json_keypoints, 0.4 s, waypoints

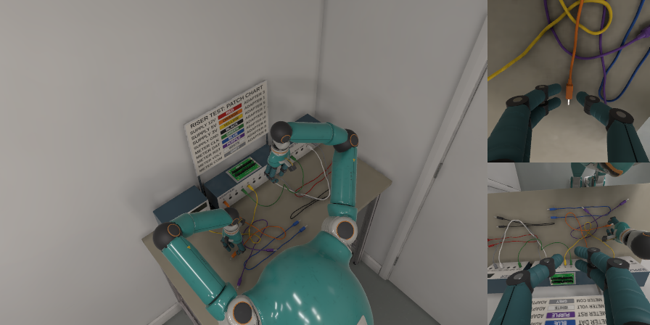R 348 -185 1228, 8 0 -100, 0 100 0, 17, tips 0 -17 145, 12 16 146, -12 17 147. L 380 37 891, -1 4 -100, -97 -24 0, 22, tips 0 20 146, 12 -19 147, -12 -19 146. Base. Camera -342 419 2305, 56 -37 -74, -62 -78 -8
{"right": {"points": [338.5, -185.5, 1347.4, 347.8, -203.4, 1227.7, 347.7, -166.6, 1227.8], "thumb": [0.0, -17.3, 145.5], "index": [11.5, 16.3, 146.5], "middle": [-11.5, 16.8, 147.1]}, "left": {"points": [381.6, 32.3, 1010.5, 359.5, 32.0, 890.6, 400.5, 42.1, 890.5], "thumb": [0.0, 20.2, 145.6], "index": [11.5, -19.2, 147.0], "middle": [-11.5, -19.2, 146.4]}, "base": [0.0, 0.0, 0.000]}

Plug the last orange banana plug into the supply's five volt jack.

{"right": {"points": [338.6, -185.5, 1347.5, 347.9, -203.3, 1227.7, 347.8, -166.8, 1227.9], "thumb": [0.0, -17.6, 145.6], "index": [11.5, 16.0, 146.4], "middle": [-11.5, 16.7, 147.1]}, "left": {"points": [379.5, 33.9, 981.6, 357.3, 33.7, 861.8, 398.6, 43.4, 861.7], "index": [11.5, -19.3, 146.9], "middle": [-11.5, -18.9, 147.2]}}
